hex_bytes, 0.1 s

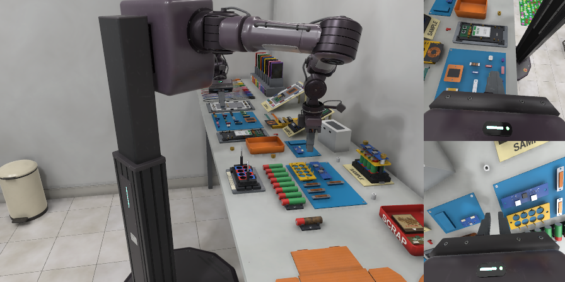R 319 485 1068, 0 100 0, -15 0 -99, 17. L 33 457 1505, 7 73 -68, -99 0 -10, 0. Base. Camera 1391, -1 39 92, 100 3 0

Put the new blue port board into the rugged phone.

7A07148058037FD72ED8C800800800800800800FFF800800800
